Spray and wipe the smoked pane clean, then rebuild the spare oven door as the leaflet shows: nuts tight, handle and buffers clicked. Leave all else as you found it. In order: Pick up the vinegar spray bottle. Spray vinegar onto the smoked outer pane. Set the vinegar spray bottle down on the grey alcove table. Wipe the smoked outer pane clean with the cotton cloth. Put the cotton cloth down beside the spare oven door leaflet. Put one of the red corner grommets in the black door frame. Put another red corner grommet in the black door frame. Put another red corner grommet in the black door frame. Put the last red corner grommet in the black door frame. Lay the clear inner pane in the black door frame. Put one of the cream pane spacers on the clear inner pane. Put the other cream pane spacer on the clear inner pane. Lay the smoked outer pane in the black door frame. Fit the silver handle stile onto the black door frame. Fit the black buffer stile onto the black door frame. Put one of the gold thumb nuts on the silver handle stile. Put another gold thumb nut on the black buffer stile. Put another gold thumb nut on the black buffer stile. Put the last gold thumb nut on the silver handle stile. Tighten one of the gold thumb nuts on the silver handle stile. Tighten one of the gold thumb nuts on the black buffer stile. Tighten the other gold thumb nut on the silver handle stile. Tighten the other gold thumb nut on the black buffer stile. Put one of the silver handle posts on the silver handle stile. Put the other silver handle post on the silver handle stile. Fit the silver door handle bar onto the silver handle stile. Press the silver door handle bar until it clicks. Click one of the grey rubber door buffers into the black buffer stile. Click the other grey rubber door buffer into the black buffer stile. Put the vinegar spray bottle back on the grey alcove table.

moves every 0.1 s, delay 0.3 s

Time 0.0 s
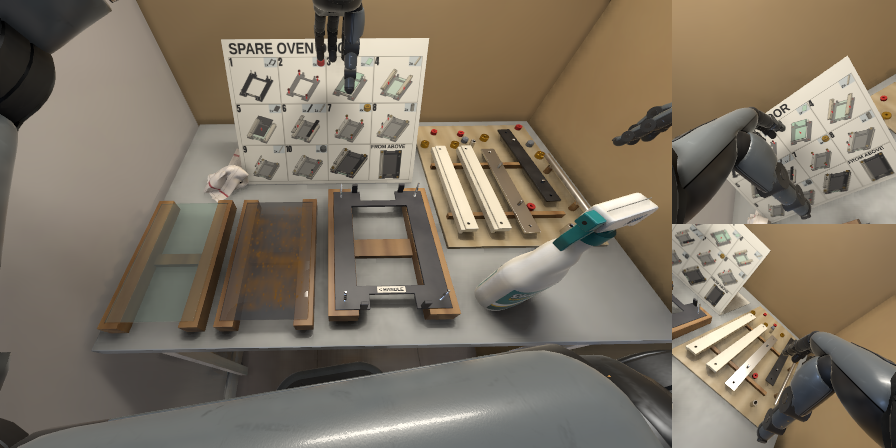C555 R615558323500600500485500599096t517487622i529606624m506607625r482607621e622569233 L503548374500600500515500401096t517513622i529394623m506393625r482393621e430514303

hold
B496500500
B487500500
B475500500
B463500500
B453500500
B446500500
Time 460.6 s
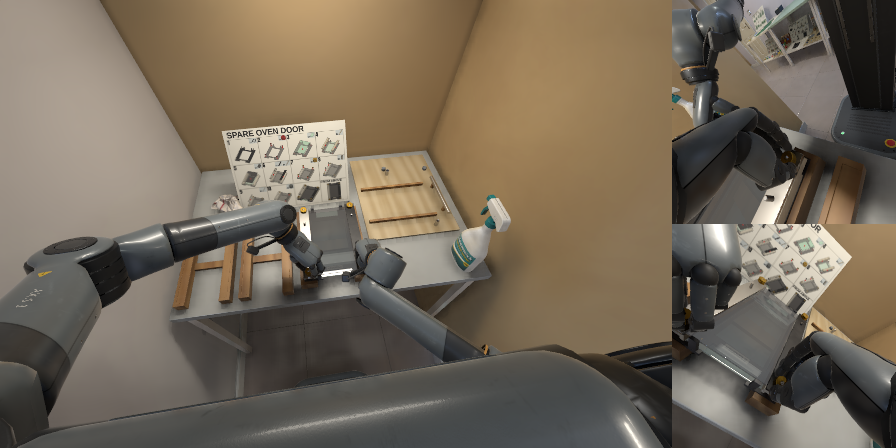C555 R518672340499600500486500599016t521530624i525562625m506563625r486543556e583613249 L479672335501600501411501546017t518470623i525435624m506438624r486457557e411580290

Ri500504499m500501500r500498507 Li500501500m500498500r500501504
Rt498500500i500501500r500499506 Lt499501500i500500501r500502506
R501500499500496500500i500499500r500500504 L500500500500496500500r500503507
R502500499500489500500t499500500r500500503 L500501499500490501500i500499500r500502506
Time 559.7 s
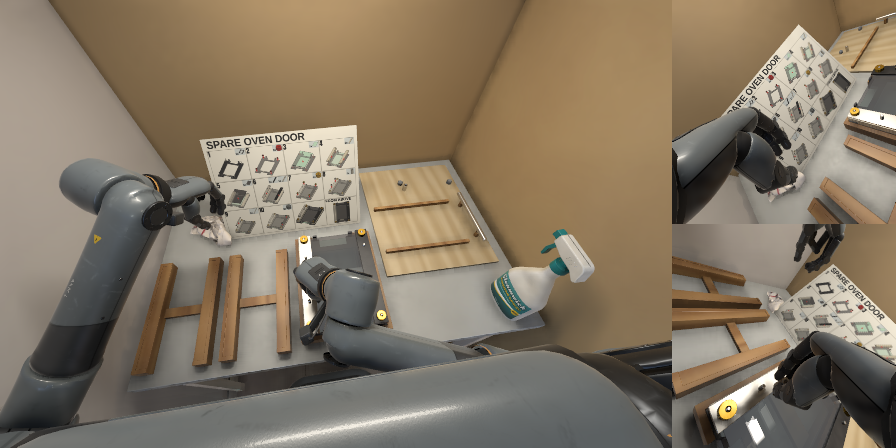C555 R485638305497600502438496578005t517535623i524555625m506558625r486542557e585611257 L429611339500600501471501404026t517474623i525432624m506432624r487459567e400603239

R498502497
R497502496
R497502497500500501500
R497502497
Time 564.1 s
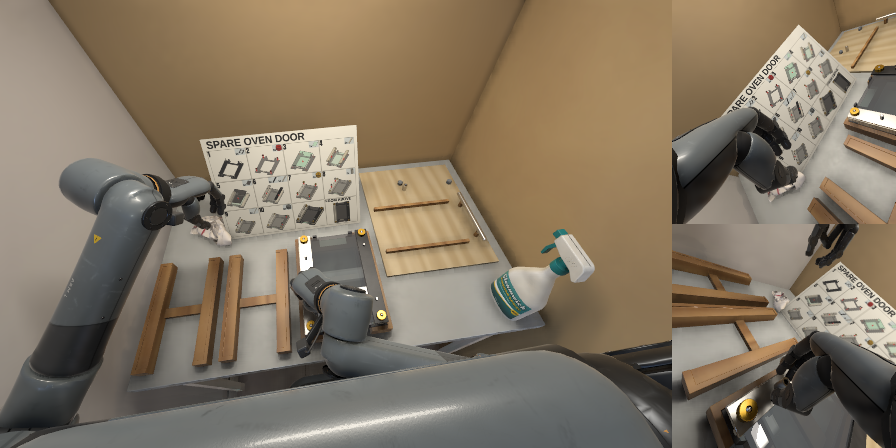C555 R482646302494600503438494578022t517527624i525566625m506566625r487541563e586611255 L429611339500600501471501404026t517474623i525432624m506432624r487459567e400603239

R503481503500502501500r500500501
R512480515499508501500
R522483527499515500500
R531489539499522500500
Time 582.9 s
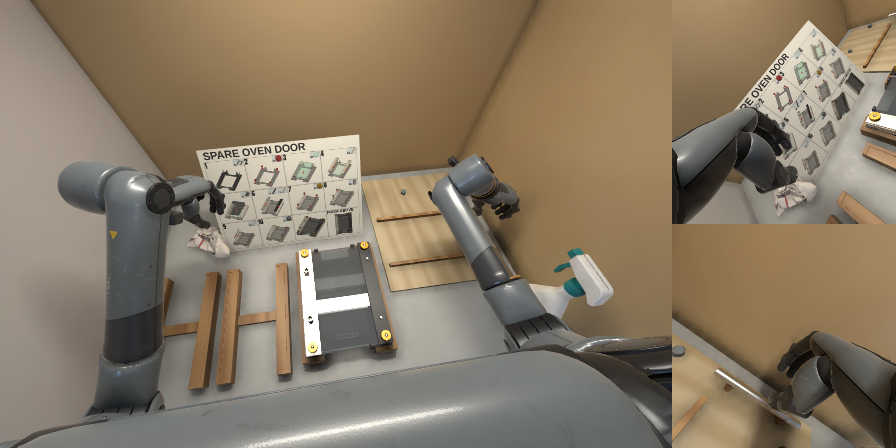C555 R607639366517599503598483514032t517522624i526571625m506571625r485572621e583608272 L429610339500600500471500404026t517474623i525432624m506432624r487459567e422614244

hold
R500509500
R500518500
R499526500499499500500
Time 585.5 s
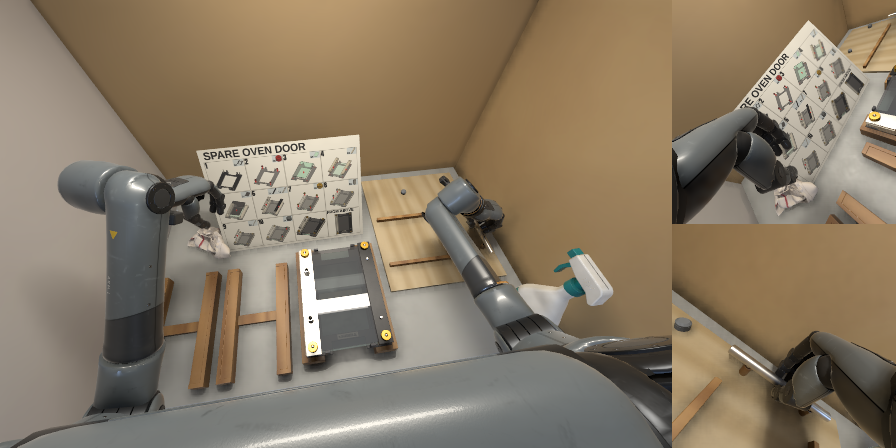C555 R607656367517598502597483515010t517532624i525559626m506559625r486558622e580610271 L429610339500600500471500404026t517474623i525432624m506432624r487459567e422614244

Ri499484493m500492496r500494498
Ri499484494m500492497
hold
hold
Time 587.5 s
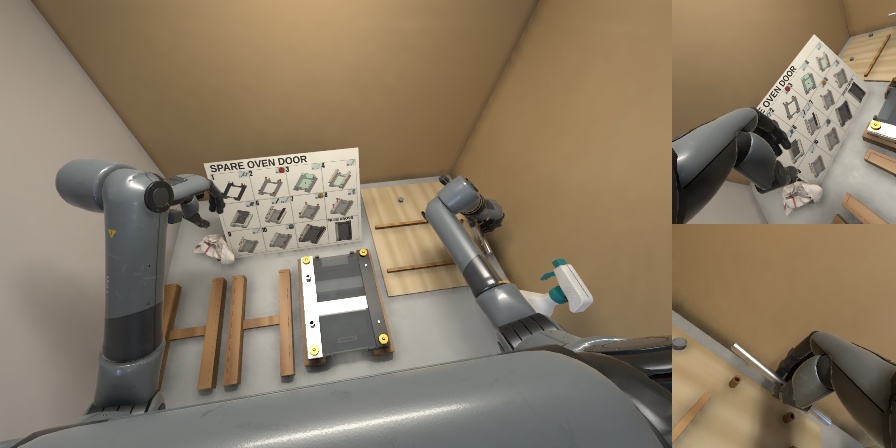C555 R607656367517599502597483515007t518534623i525559625m506558624r487556621e581610271 L429610339500600500471500404026t517474623i525432624m506432624r487459567e422614244

hold
hold
R496489499500499500500
R490479497500496500500
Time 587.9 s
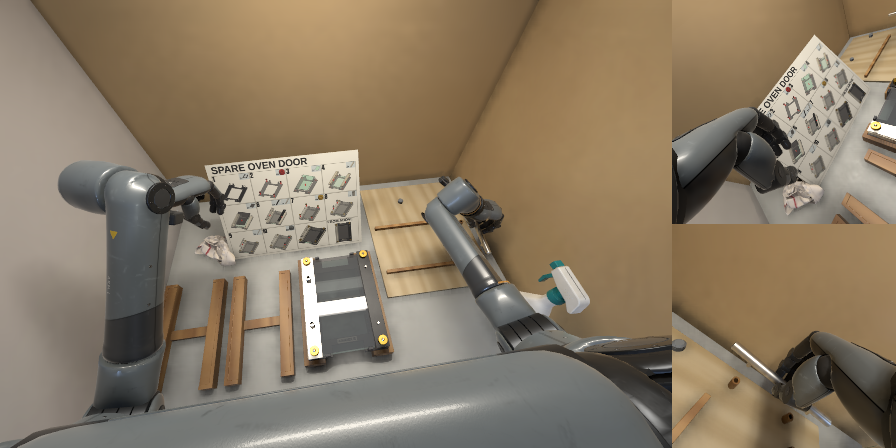C555 R607657366517599502597483515007t518534623i525559625m506558624r487556621e581610271 L429610339500600500471500404026t517474623i525432624m506432624r487459567e422614244

R477478492500487500500t503527489i499483493r500495498
R464482486500476500500
R455488481500467500500e517500457
R450494479500462500500e522495454
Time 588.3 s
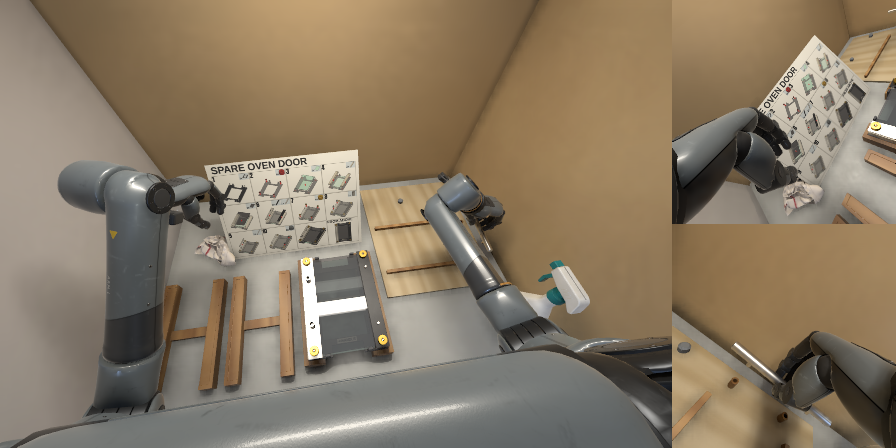C555 R602650365517599504596483524007t518534623i525559625m506558624r487556621e582610267 L429610339500600500471500404026t517474623i525432624m506432624r487459567e422614244

R448498478500459501500e524490457
R448498478500458501500e525486462
R447498478499458500500e526481470
R447498478499459500500e527478479
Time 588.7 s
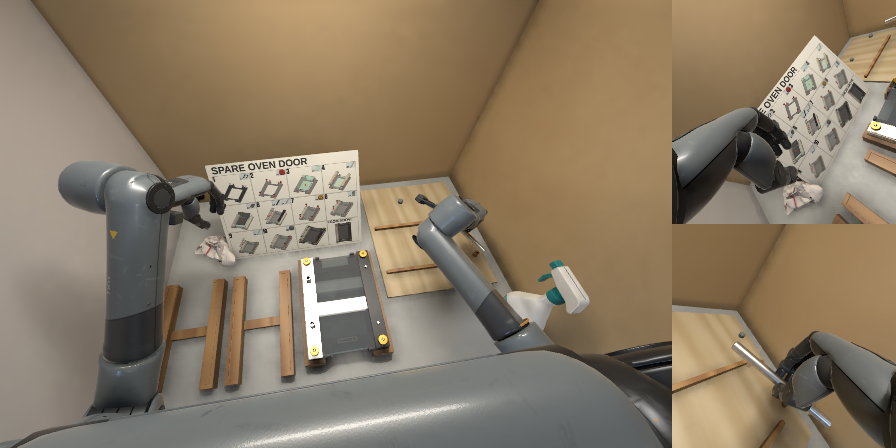C555 R581647357512598513569482570007t518534623i525559625m506558624r487556621e591609249 L429610339500600500471500404026t517474623i525432624m506432624r487459567e422614245

R448499478500459501500e528476487
R448500477500460502500e527476495
R448501475499462501500e524477503
R449502474499463501500t502527489e522478511
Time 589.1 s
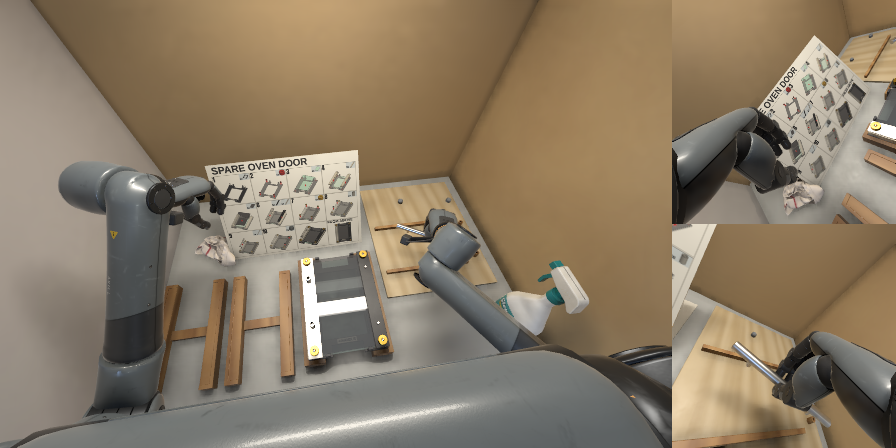C555 R558646347504598517515482597007t518534623i525559625m506558624r487556621e602600239 L429611339500600500471500404026t517474623i525432624m506432624r487459567e422614244

R449502473500464501500e520479519
R448502473500465501500
R449503473499465501500
R449503473499465501500
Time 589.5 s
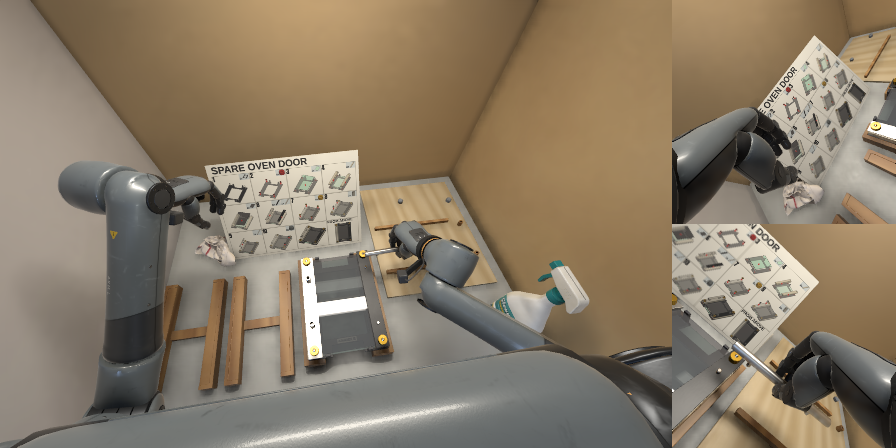C555 R535646335494598516461482590007t518534623i525559625m506558624r487556621e611591243 L429610339500600500471500404026t517474623i525432624m506432624r487459567e422614244

R449503474499465501500
R449502474499464500500
R448502474499464500500
R449502475499466501500
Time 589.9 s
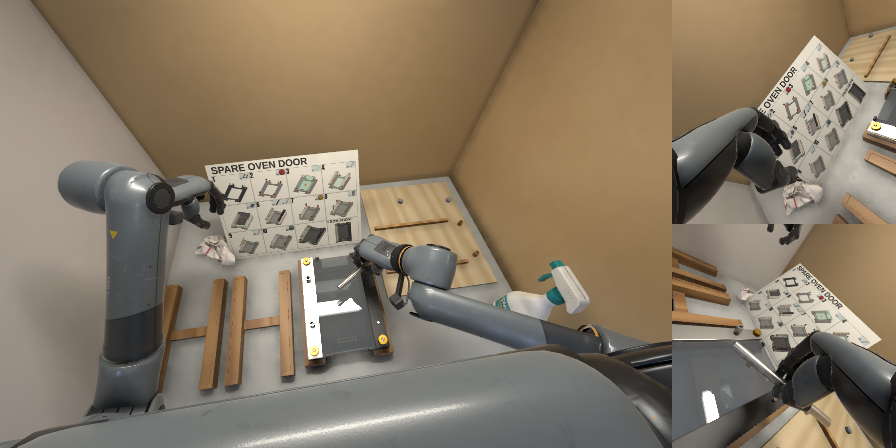C555 R512647323486598511421483558007t518534623i525559625m506558624r487556621e614586261 L429610339500600500471501404026t517474623i525432624m506432624r487459567e422614244

R452502476499467501500
R457502478499470500500
R465501484500477500500
R475500489500484500500
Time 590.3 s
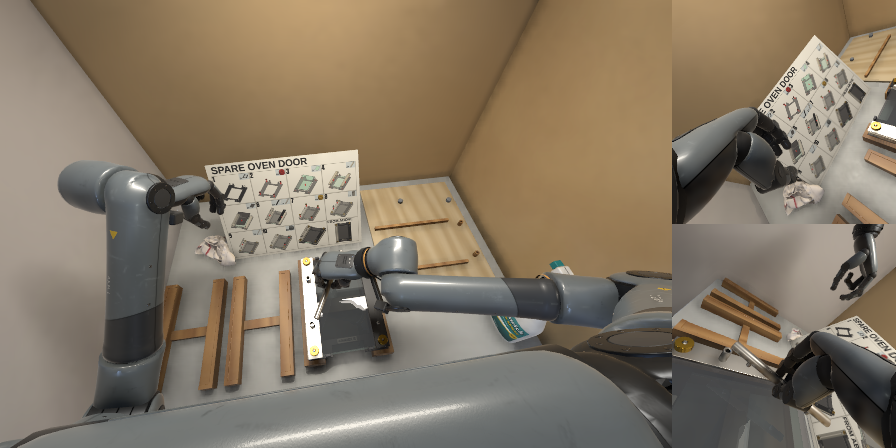C555 R490648311483598502402483511007t517534623i525559625m506558624r487556621e605582286 L429610339500600500471500404026t517474623i525432624m506432624r487459567e422614244

R488500494499491500500
R497499498
hold
hold
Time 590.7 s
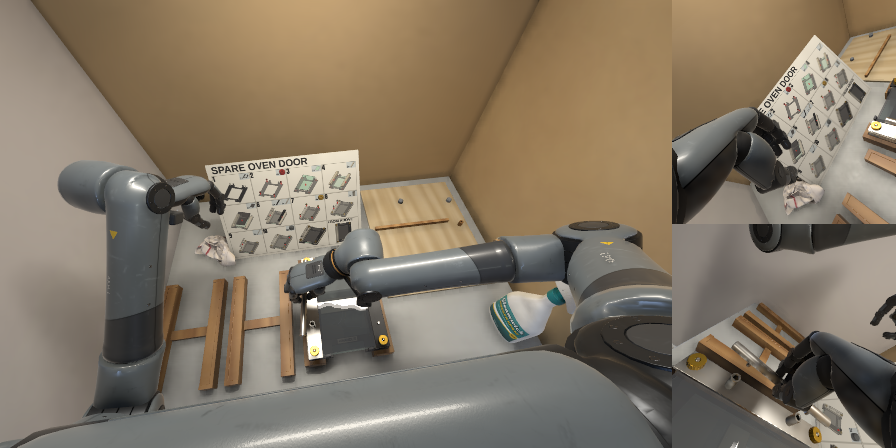C555 R479649305483599498403483485007t517534623i525559625m506558624r487556621e595580300 L429610339500600500471500404026t517474623i525432624m506432624r487459567e423614244

hold
hold
R505502501500497500500
R510505501500493500500
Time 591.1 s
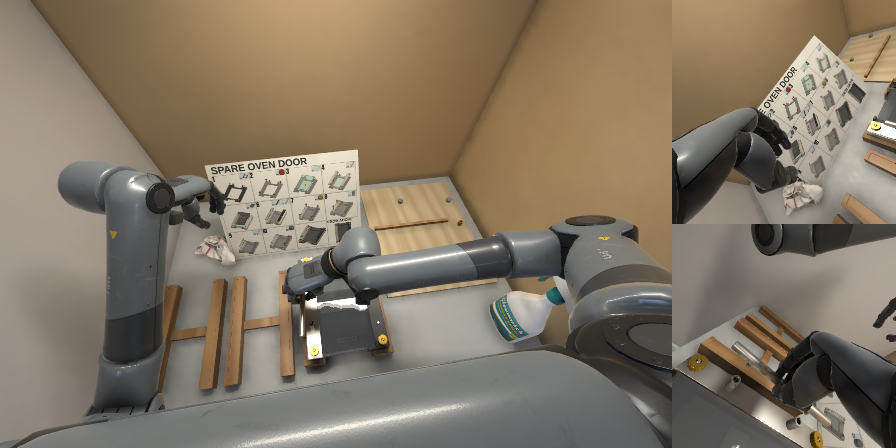C555 R479649305483599497403483485007t517534623i525559625m506558624r487556621e595579300 L429610339500600500471500404026t517474623i525432624m506432624r487459567e422614244

R509506501500494501500
R506506500500497500500
hold
hold
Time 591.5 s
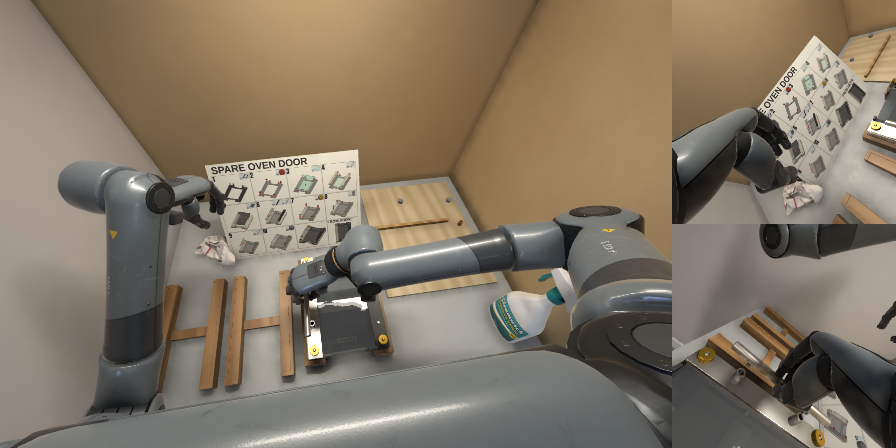C555 R482651305483598496404482478007t517534623i525559625m506558624r487556621e595575303 L429610339500600500471500404026t517474623i525432624m506432624r487459567e422614244

hold
R500501500500499500500
R500503500t501527489
R500503500
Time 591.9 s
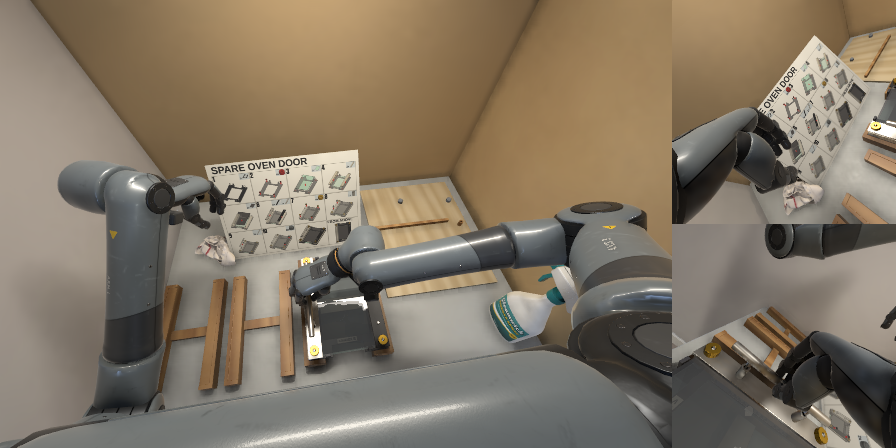C555 R482651305483599496404483477007t517534623i525559625m506558624r487556621e595575303 L429610339500600500471500404026t517474623i525432624m506432624r487459567e422614244

R501503500
R501504500
R500504500
R500504500
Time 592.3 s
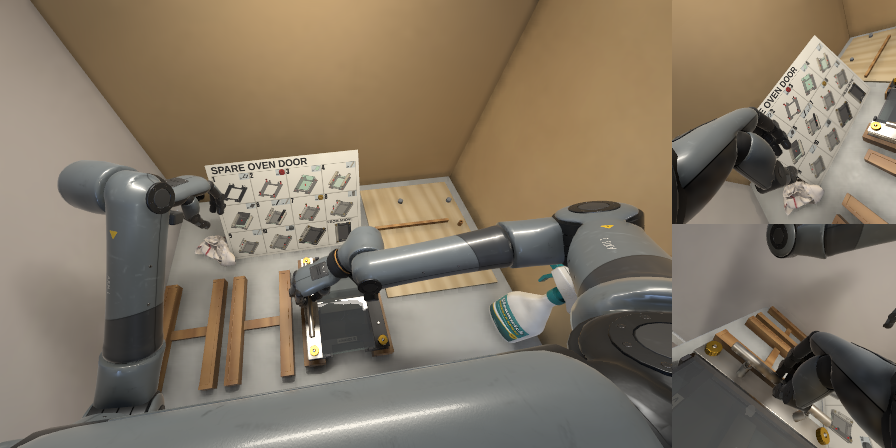C555 R482653305483599496404483477007t517534623i525559625m506558624r487556621e595575303 L429610339500600500471500404026t517474623i525432624m506432624r487459567e422614244

R500504500
R500504500
hold
R500500500500500500500
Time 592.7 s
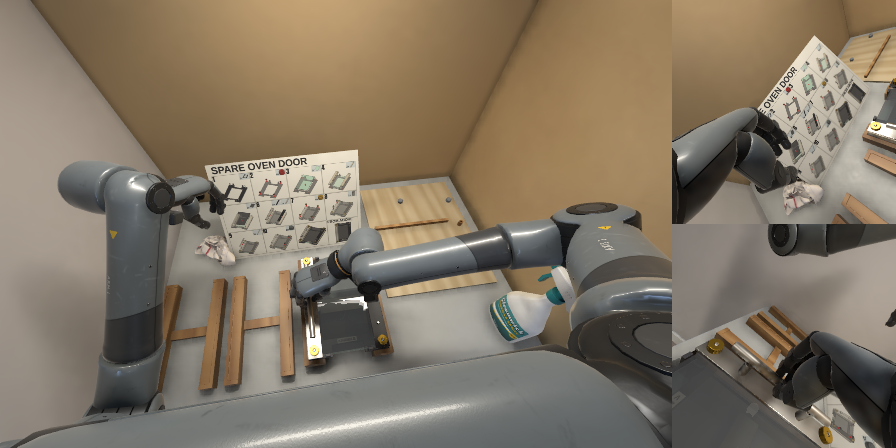C555 R482654305483598496404483476007t517534623i525559625m506558624r487556621e594576303 L429610339500600500471501404026t517474623i525432624m506432624r487459567e422614244

hold
hold
hold
hold
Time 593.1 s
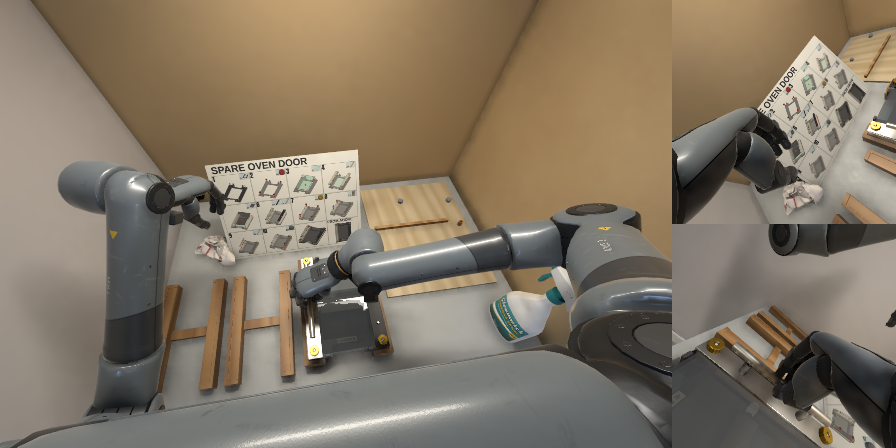C555 R482654305483598496404483476007t517534623i525559625m506558624r487556621e594576303 L429610339500600500471500404026t517474623i525432624m506432624r487459567e422614244

hold
R500502501
R500503501
hold
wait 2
